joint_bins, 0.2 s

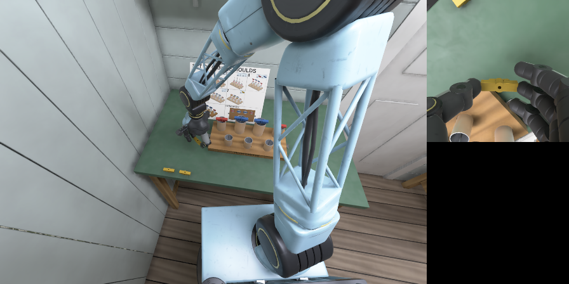R joints -16 18 15 127 -8 33 -2, 502 249 79, 3 3 -100, 79 62 4, 49, tips 0 -35 175, 30 31 177, 0 38 178, -30 30 177. Torso joints 451. Base. Camera 13 200 746, 58 -3 -82, -5 -100 0

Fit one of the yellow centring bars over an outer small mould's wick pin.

154 120 138 131 130 134 69 58 128 128 128 128 128 128 128 128 128 128 128 128 128 128 128 128
